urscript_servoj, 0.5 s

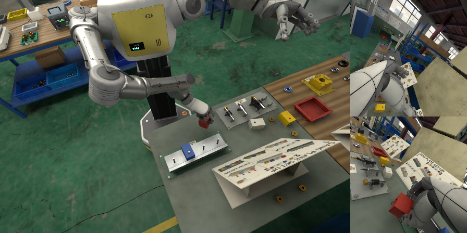R joints 92 7 -102 104 -157 56 -78, 434 222 113, 13 17 -98, 66 72 21, 38, tips 14 23 134, 26 77 135, 6 77 135, -11 47 60. L joints 33 138 -25 143 -124 75 8, 428 518 528, 91 19 -38, 23 -97 7, 104, tips 9 10 133, 25 -112 135, 6 -113 135, -11 -113 131. Torso joints 839. Base. Camera 886 42 880, -55 3 -84, 18 98 -9
servoj([1.6138, 0.1209, -1.7858, 1.8064, -2.7338, 0.9738, -1.3656]) # right
rq_move(162) # right
set_thumb([0.014, 0.023, 0.134]) # right
set_index([0.026, 0.077, 0.135]) # right
set_middle([0.006, 0.077, 0.135]) # right
set_ring([-0.011, 0.047, 0.060]) # right
servoj([0.5787, 2.4076, -0.4358, 2.4936, -2.1633, 1.3112, 0.1442]) # left
rq_move(0) # left
set_thumb([0.009, 0.010, 0.133]) # left
set_index([0.025, -0.112, 0.135]) # left
set_middle([0.006, -0.113, 0.135]) # left
set_ring([-0.011, -0.113, 0.131]) # left
set_torso([0.839])
set_base([0.000, 0.000, 0.0000])

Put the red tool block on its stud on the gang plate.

servoj([1.9521, 0.1049, -2.0247, 1.5353, -2.5715, 0.1360, -1.6435]) # right
rq_move(198) # right
set_thumb([0.016, 0.058, 0.122]) # right
set_index([0.024, 0.058, 0.130]) # right
set_middle([0.006, 0.060, 0.129]) # right
servoj([0.5808, 2.4101, -0.4405, 2.4938, -2.1639, 1.3076, 0.1449]) # left
set_base([0.000, 0.000, -0.0001])
